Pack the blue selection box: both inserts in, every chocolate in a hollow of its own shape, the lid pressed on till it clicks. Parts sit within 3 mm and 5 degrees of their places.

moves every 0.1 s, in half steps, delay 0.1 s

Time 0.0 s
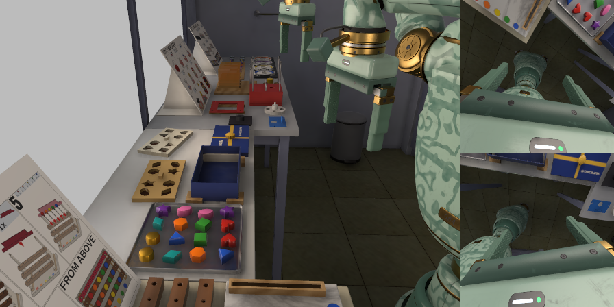C525 R540545493500600500469500595110e606485522 L547557386500600499470501595110e584504324

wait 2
R499502504497500501500
R494504511493500502500
R489508519490500503500
R482514525488498504500e496542535 L502498501
R479524528483496505500e490558543
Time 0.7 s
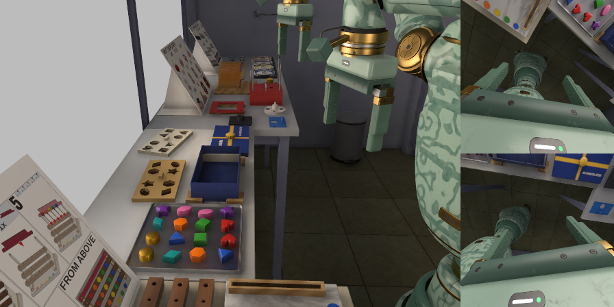C525 R538547496499600494469505595110e606491528 L547557386500600499470501595110e584504324

R474532531481496506500e488568545
R468542529479494505500e482576542
R462554522478492503500e472586541
R459564513480490503500e464594536
R453574500480486503500e454604528
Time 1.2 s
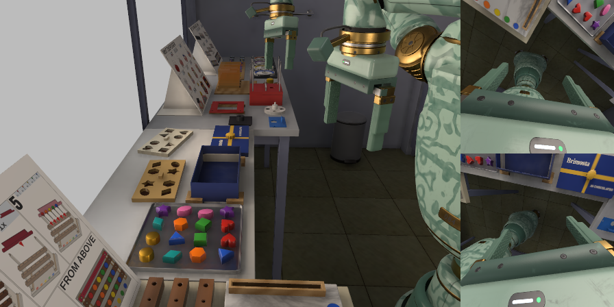C525 R529558503497596474462523590110e599513539 L547557386500600499470501595110e584504324

R449582483480480503500e439604514
R443586464482474502500e428600499
R440586442487470502500
R439584422490466503500e407588470
R440576408494464504500e405574452
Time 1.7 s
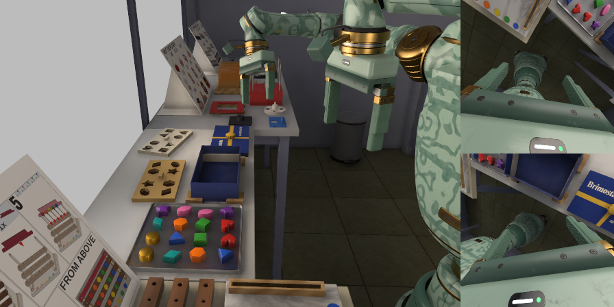C525 R514582493504590457443537573110e578541537 L547557386500600499470501595110e584504324

R441562393500460506500e401554438
R445552384504456508500e400540425
R447538378509454512500e404526414
R453524383512454513500e414508409
R460510387515454516500e422494405
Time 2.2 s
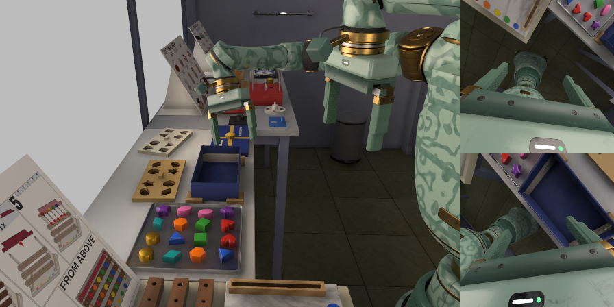C525 R498597462516592463416532544110e551551515 L547557386500600499470501595110e584504324

R464500395519458518500e436482408
R467492405521462518500e446476410
R470484419521464518500e458472417
R475478429521468518500e467468422
R479476441519474518500e477468434
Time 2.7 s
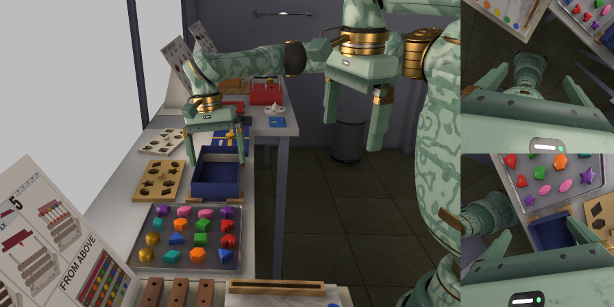C525 R489595436511598486401513512110e537544490 L547557386501600499470501595110e584504324

R483476453515478516500e483472447
R485480465512482513500e490478458
R489484477509488510500e494484470
R496490488
R499496496502498501500
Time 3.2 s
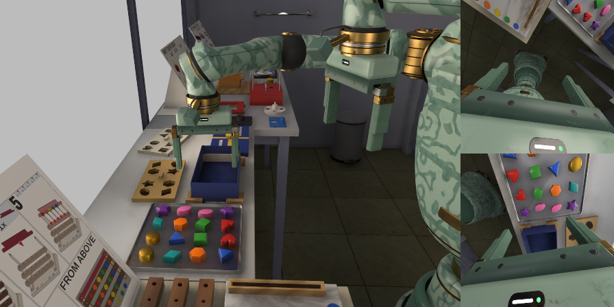C525 R485590426500600499400500495110e534539479 L547557386501600499470501595110e584504324

hold
hold
hold
hold
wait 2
R504498501
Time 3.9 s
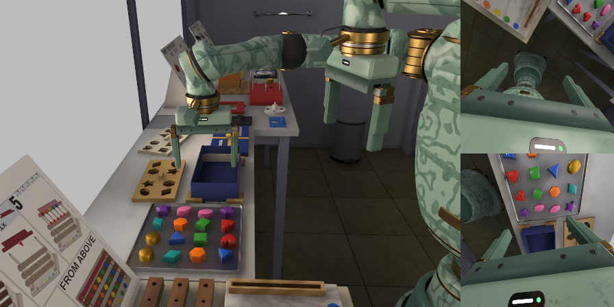C525 R485590426500600500400500495110e534539479 L547557386501600499470501595110e584504324

hold
hold
hold
hold
B502498498
B505494495
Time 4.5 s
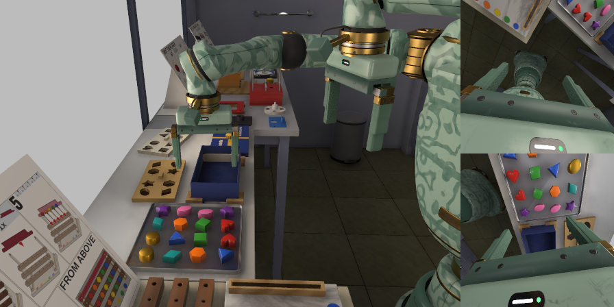C525 R485590426500600500400500495110e534538479 L547557386500600499470501595110e583504324

B507491493
B509488491
B511486489
B514484486
B516481484
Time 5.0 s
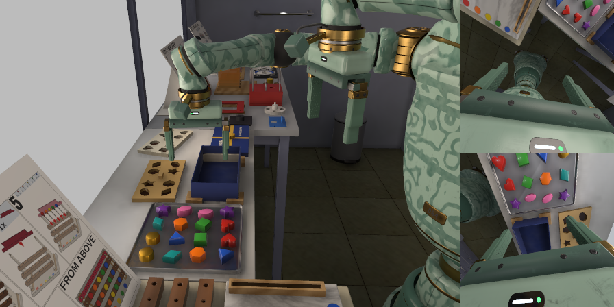C525 R479590437500600500400500499110e529538489 L539557395500600499474501596110e573504332

B517478483
B519476481
B521474479
B521474479
B522472478
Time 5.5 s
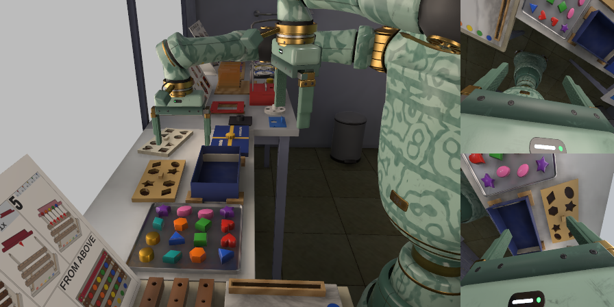C525 R466590460500600500400500507110e521538507 L523557413500600499481501598110e552504347

B522471477
B523471477
B523471476
B523472476
B523472477
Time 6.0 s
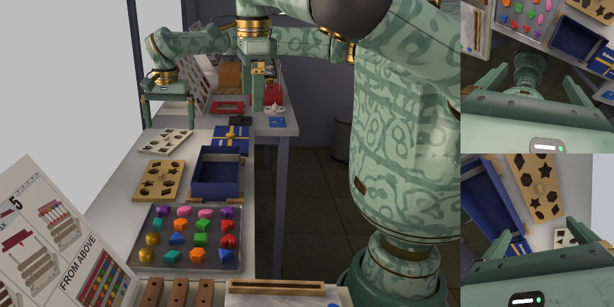C525 R455590488500600500401501516110e513538530 L507557436500600499490501599110e530504368

B522472478
B521473479
B519476480
B518477482
B517479484
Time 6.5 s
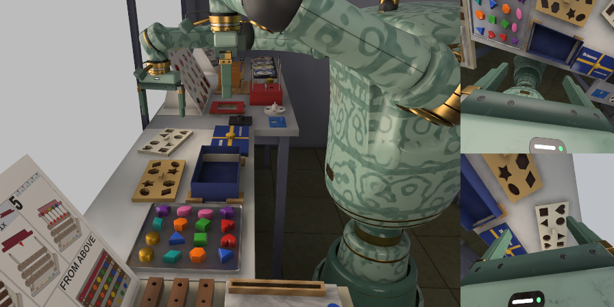C525 R446590513500600500403501523110e508538550 L494557457500600499498501600110e512504388

B515482485
B513484487
B511486489
B508490492
B506493494
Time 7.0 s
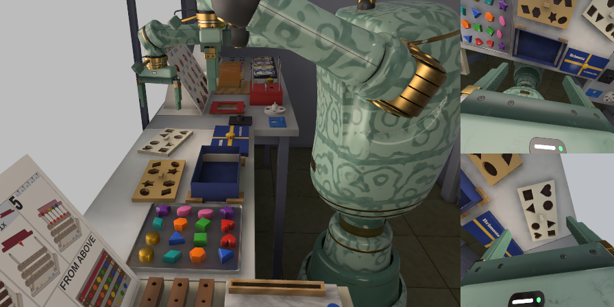C525 R442590528501600500404501528110e506538562 L488557471500600499502501600110e502504400

B504496496
hold
hold
hold
hold
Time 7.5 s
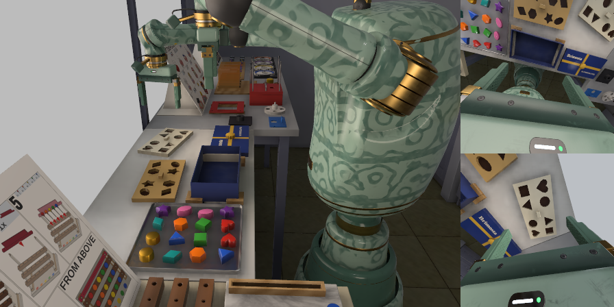C525 R442590530500600500404500529110e506538564 L487557472500600499503501600110e501504401

hold
R503518503500500500460 L503506480500504500460
R504540506500500500460 L506512455500510500460
R505560510500500500460 L506516432500514500460
R506574513500502500460 L505520417500518500466
R506576513501502503462 L508524409500520500500
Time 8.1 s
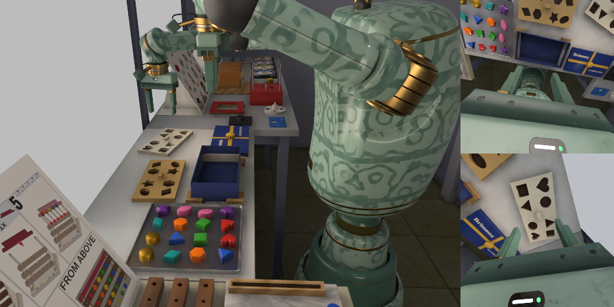C525 R442601532501600500404501529053e507545565 L488560461500600499512501599040e501507387

R504568512 L508526407500522500500
R504552508 L508526403498522499500e521542408
R503534503 L508524403498520499500
R502518501 L508526403498522499500
L509526405498522499500
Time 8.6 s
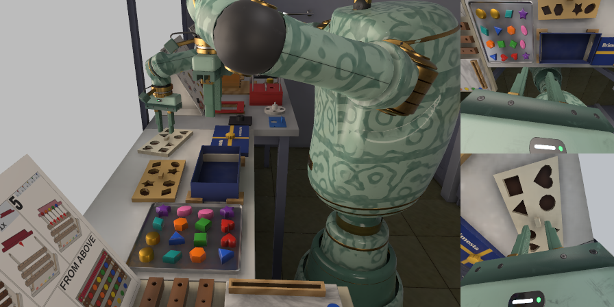C525 R443616534500600500404500529030e508552566 L490567435500600500531500595036e509518362

L507526405498520499500
L507526405498520499500
R500498500 L508522414500520500500
L507520424500518500500
L505514440498512499500
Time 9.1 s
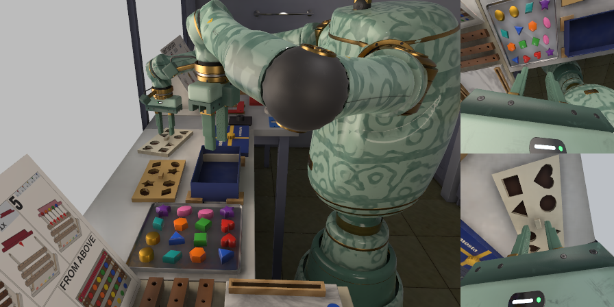C525 R443616534500600500404500530030e508552566 L492574410500600501549499587036e524528343

L504510459498508499500
L503506480
hold
L500498500
hold
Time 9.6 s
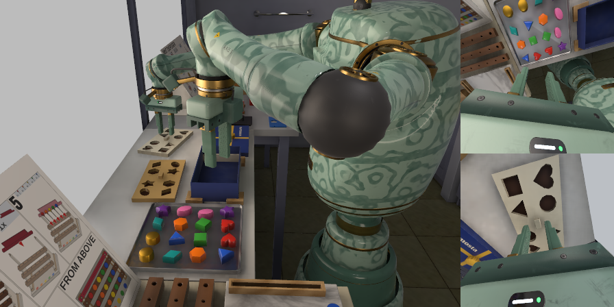C525 R443616534500600500404500530030e508552566 L493576403500600500554500584036e528530340

hold
hold
R500510500
R500520500
R502524501
R502520501
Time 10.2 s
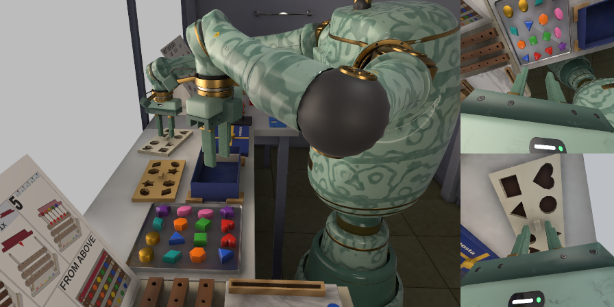C525 R443619534500600500404500529030e508554565 L493576403500600500554500584036e528530340

R500512500
hold
hold
R502498501500500500470
hold
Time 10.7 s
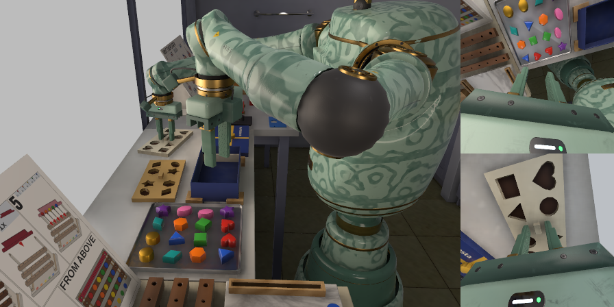C525 R443621534500600500404500530012e508555565 L493576403500600500554500584036e528530340

hold
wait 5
R499498502
hold
hold
hold
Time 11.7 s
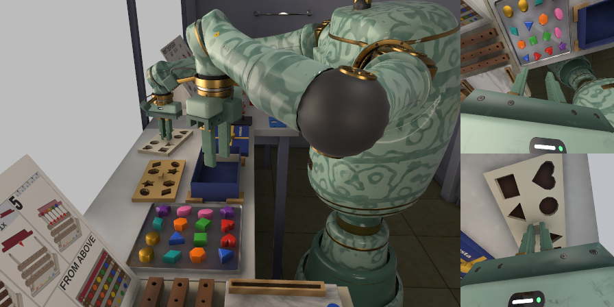C525 R443621534500600500404500530011e508555565 L493576403500600500554500584036e528530340

R501488498
R500474500
R502460501
R503452497
R514444480500498500500
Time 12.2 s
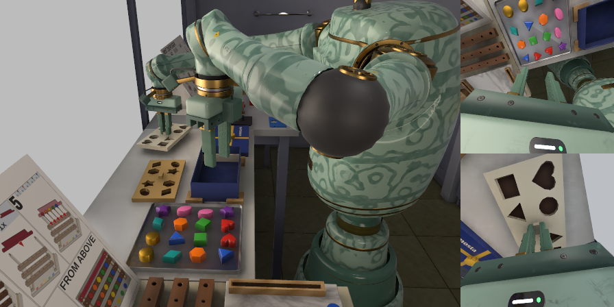C525 R443613534499600500404499530011e508551566 L493576403500600500554500584036e528530340

R530438460500494500500
R545452440501492498500
R557470421499490497500
R563488410499490497500e496482494
R565496409499490497500
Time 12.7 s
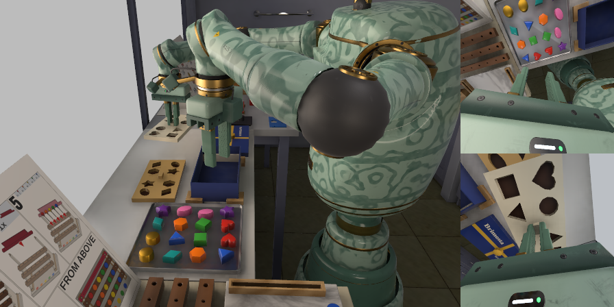C525 R455603517499600500403499522011e508545567 L493576403500600500554500584036e528530340

R567498410499490497500
R567498410498490499500
R565500409500490500500
R565502409501490498500
R565502409499490497500
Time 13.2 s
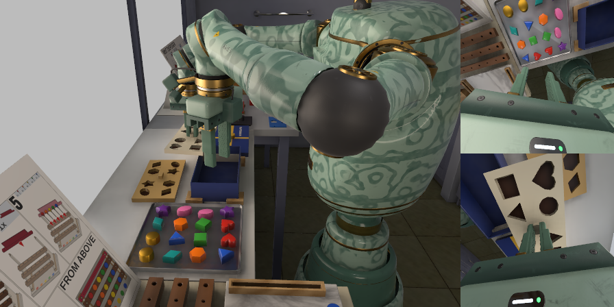C525 R474603493500600501401499513011e503543558 L493576403500600500554500584036e528530340

R565500411498490499500
R559500421498490499500
R551504431498492499500
R538508448500494500500
R526510465500496500500
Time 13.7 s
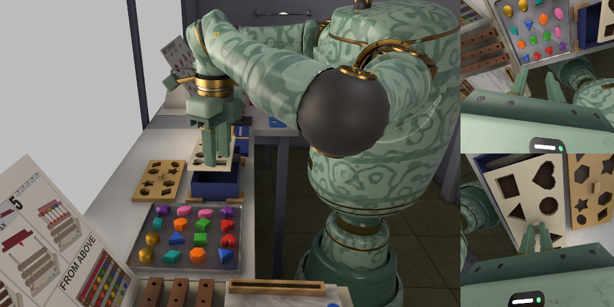C525 R488604473500600501400500505011e498542544 L493576403500600500554500584036e528530340

R513506481
hold
R502500501
hold
hold
R499506502
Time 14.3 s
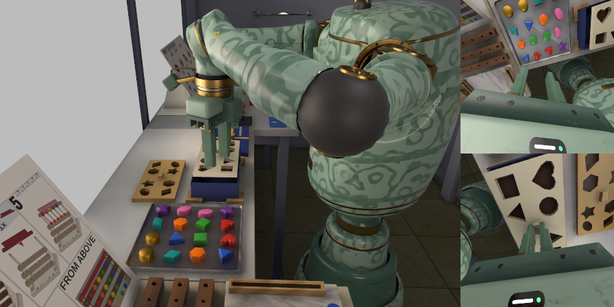C525 R490605471500600500400500505011e498543542 L493576403500600500554500584036e528530340

R499514504
R499520502
R500522500
R500526500
R500530500
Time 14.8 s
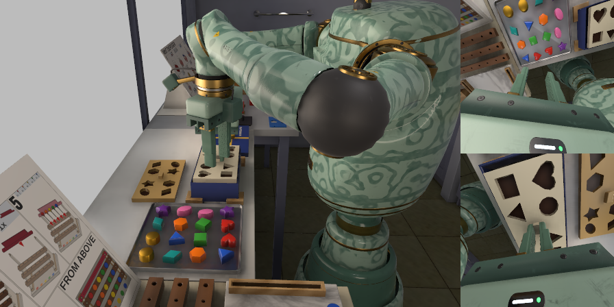C525 R490611471500600500400500505011e498547542 L493576403500600500554500584036e528530340

R502540501
R502546501
R502536501
R500518500500500500513
hold
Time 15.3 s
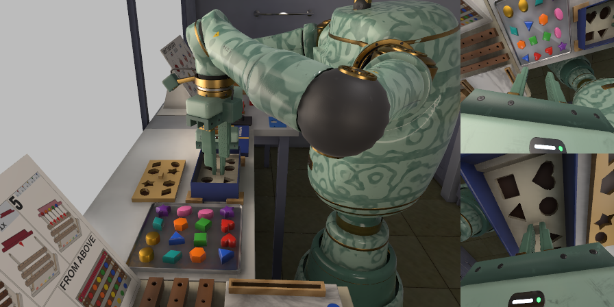C525 R490620471500600500400500505013e499553542 L493576403500600500554500584036e528530340

hold
R502500501
hold
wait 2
R500482500 L502518494500498500503
R500464500 L503538486500494500500
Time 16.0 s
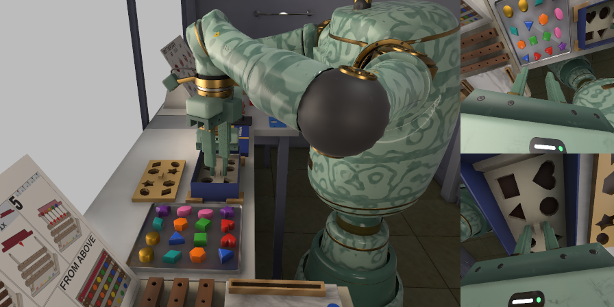C525 R490619471500600500400500504024e499552542 L493578402500600500553500585039e529531340

R500448500 L506554479500490500500
R502438501500502500500e496462505 L508566473499488502500
R503440510500514500500e498460510 L507574470499486502500
R504450523500528500512 L507578470500486500500
R506454549500532500500 L507578470500486500500
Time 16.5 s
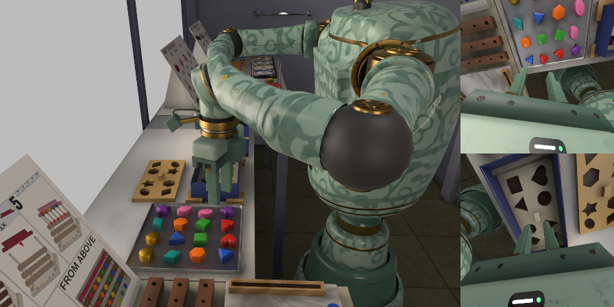C525 R490604473499600500401499515029e498542545 L494596395500600500543500590039e535540335

R509452574501534498500 L507578470500486500500
R512454590501534498500 L508572473499486502500
R512458594500532500500 L506562479499488502500
R514458597500534500500 L504548484500492500500
R512458600501534498500 L503532491500494500500
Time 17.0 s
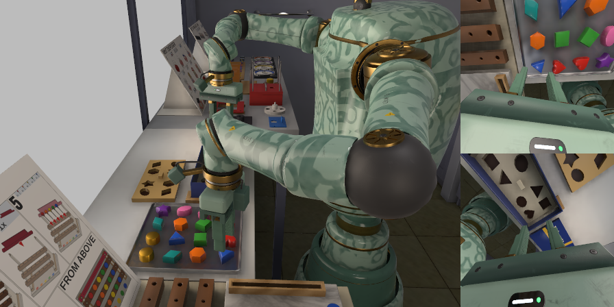C525 R492592497499600500411499546036e508530568 L496615389501600500532500595039e540546333

R512460600501534498500 L501516496
R514460597501534498500
R513458598501532498500
R512460596503532499500
R512464590503534499500
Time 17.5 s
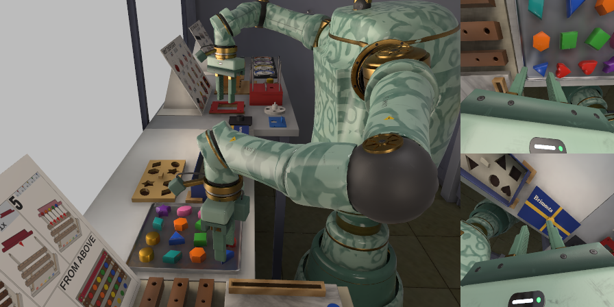C525 R495580524499600499430500571036e529525589 L496617388500600500531500595039e541546333

R510468578501534498500
R506476560501534498500
R504484542503532499500
R503492522503518499500
R502496507
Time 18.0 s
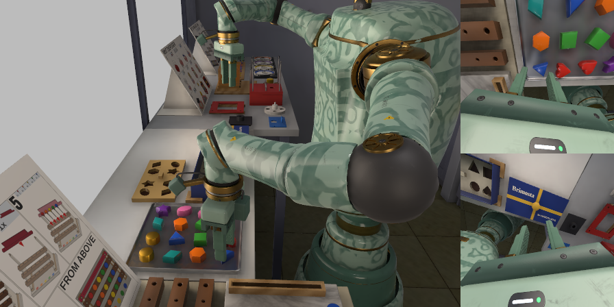C525 R497575538500600500452500588036e541524596 L496617388500600500531500595039e541546333

hold
R500500500500500500500
L502500501
L501504504499498502500
L497506508
L498508506500498500500
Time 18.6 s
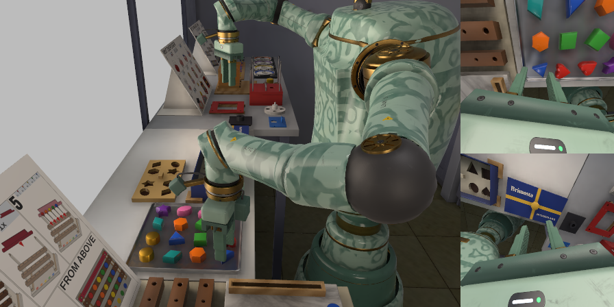C525 R497575538500600500452500588036e541524596 L495618389500600500530500595039e540547334

L499512502
L502516501
L502516501
L500510500
hold
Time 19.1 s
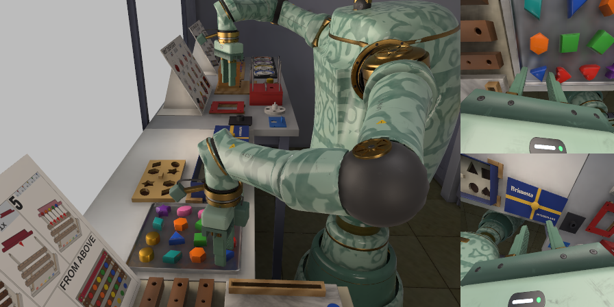C525 R497575538500600500452500588036e541524596 L495622389500600500530500596039e539548334

hold
L502498501500500500485
hold
hold
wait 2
L500500500502500501496
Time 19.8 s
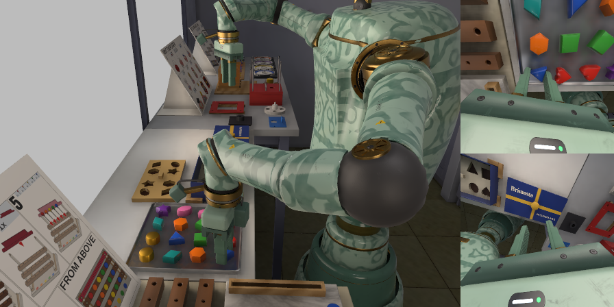C525 R497575538500600500452500588036e541524596 L495622389500600500530500596027e539548334

hold
hold
L501478498
L501454503
L503440516498504499500
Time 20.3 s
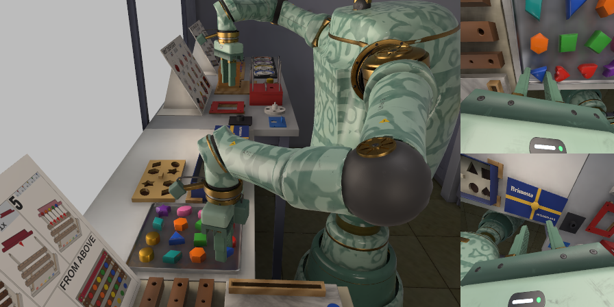C525 R497575538500600500452500588036e541524596 L495617390499600501530500595027e540546334

L501434532498508499500
L499446559500508500500
L501462584501510498500
L500478594500510500500
L501490596500510500500
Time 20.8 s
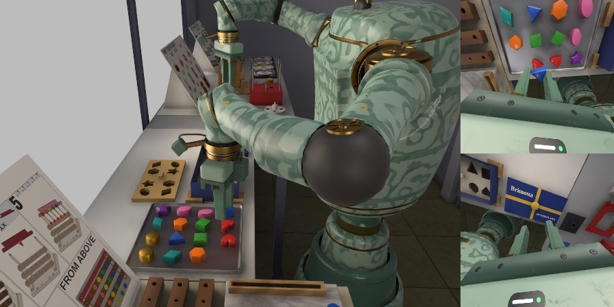C525 R497575538500600500452500588036e541524596 L495604407499600500537501593027e526544341

L502496599500510500500
L500498598502510501500
L501500601502510501500
L501500601502510501500
L500500598502510501500
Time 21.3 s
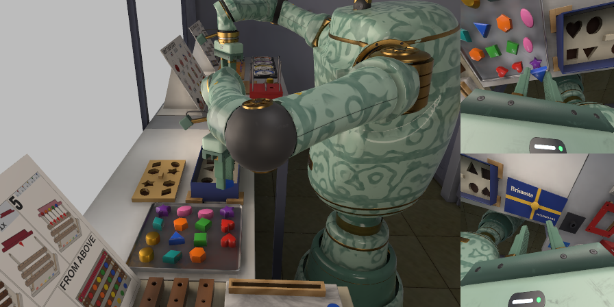C525 R497575538500600500452500588036e541524596 L495604434500600499546501589027e505544363

L501500596502510501500
L502504594502510501500
L502510588502510501500
L500518568503508499500
L500526547503506499500e492530544
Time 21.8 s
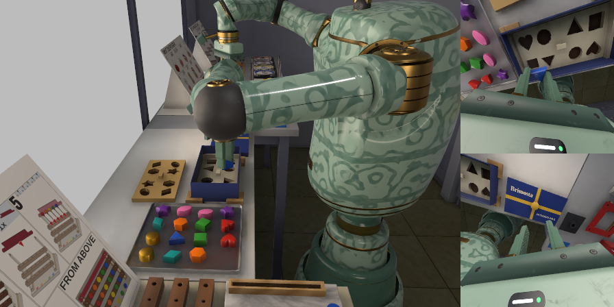C525 R497575538500600500452500588036e541524596 L495606458500600499554501584027e495545386

L500538523502504501500e499538521
L501544504e504538506
L501540498
L501528498
L501514498
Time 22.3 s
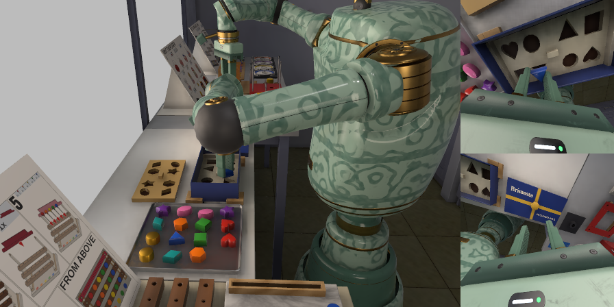C525 R497575538500600500452500588036e541524596 L495616461500600500555500583027e495553389

hold
hold
L505504498500498500500
L508506496
L507506498500498500500
L503506499
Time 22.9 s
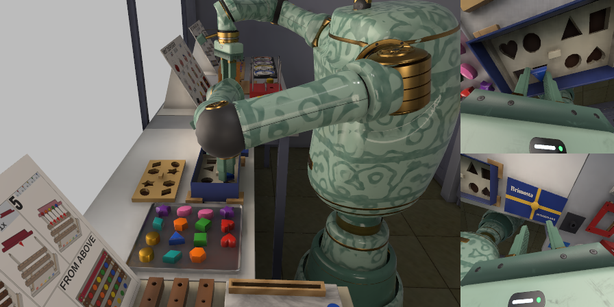C525 R497575538500600500452500588036e541524596 L496618461500600500555500584027e496555389

L500508500
L500508500
L502508501
L500508500500500500510
L500506500500500500503
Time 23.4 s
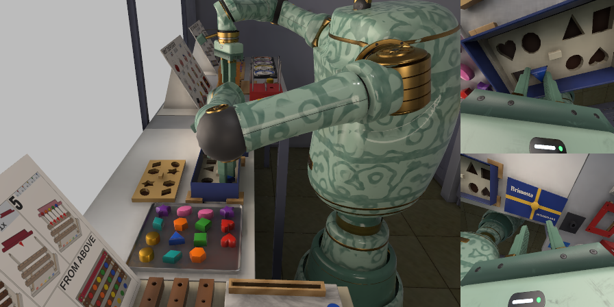C525 R497575538500600500452500588036e541524596 L496620461500600500554500584027e496556389

hold
hold
hold
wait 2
L501482498
L503466499
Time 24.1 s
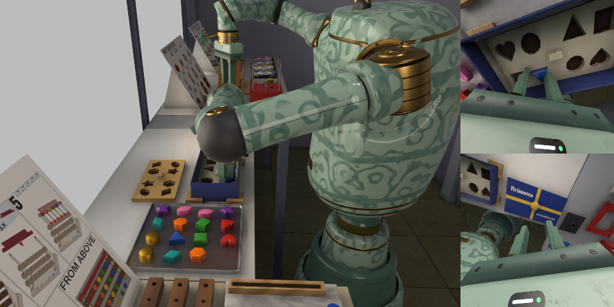C525 R497575538500600500452500588036e541524596 L496619461500600500554500584030e496555389

L502450501
L500440500
L499446491
L496460477500500500506
L488472451e511486453
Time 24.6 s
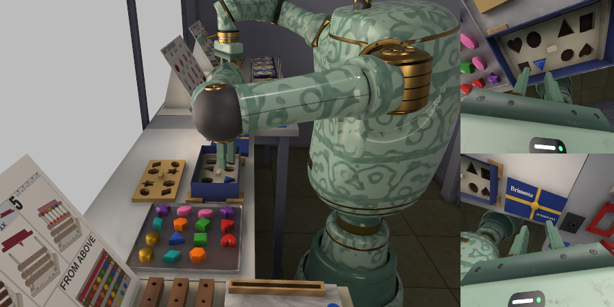C525 R497575538500600500452500588036e541524596 L496606458499600500554500584036e495545386

L482484427e521496431
L479494418e529498421
L477498413e536500419
L477500413e540506425
L475504410
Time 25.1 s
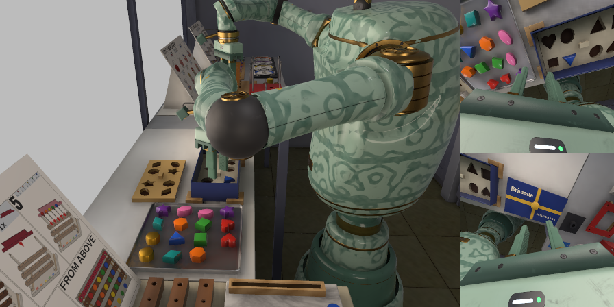C525 R497575538500600500452500588036e541524596 L490604436499600501554500584036e504545365

L477514411498498499500
L479522418
L484536434
L488546451
L493544472
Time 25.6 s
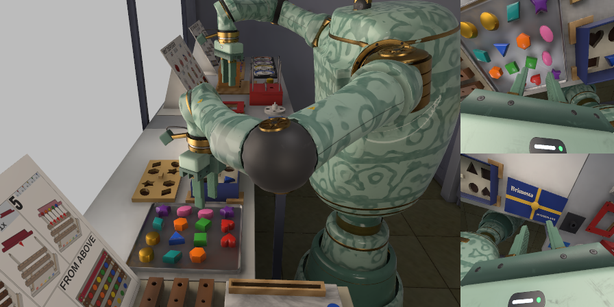C525 R497575538500600500452500588036e541524596 L485612416500600500553500585036e515550351

L498534489
L499518496
hold
hold
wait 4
L501498503
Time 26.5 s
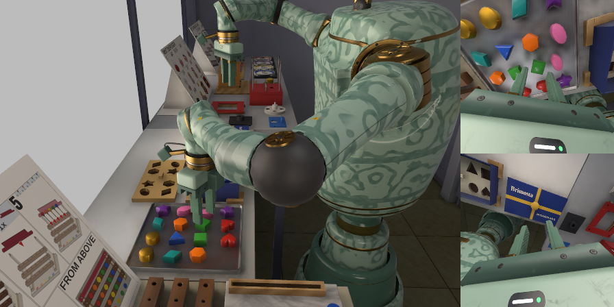C525 R497575538500600500452500588036e541524596 L484617415500600500553500585036e517552350

hold
hold
hold
L501512498
L501522498
L500524500
